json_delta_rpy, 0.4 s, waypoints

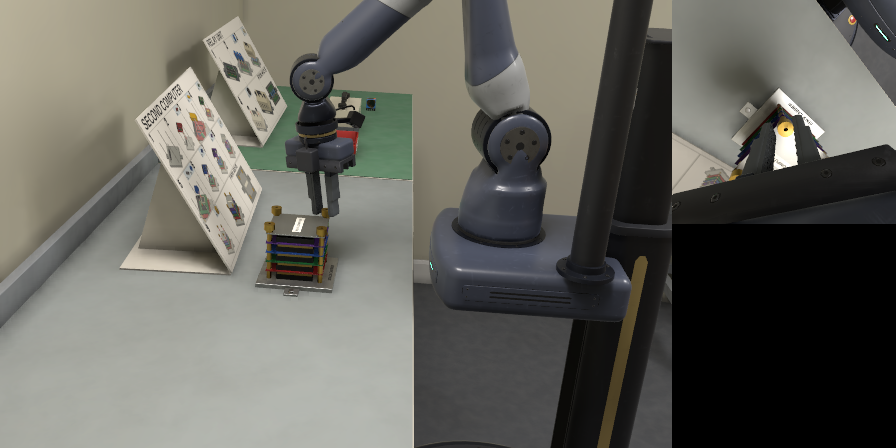R 364 55 110, -14 2 -99, -86 49 13, 23. Base. Camera 263 1322 605, 6 -92 -38, -100 -8 4

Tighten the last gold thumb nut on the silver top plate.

{"arm": {"position": {"x": 0.2, "y": 0.1, "z": 0.3}, "rotation": {"roll": 6.0, "pitch": -4.2, "yaw": 54.8}}, "base": {"forward": 0.0, "left": 0.1, "turn_left": 0.0}}
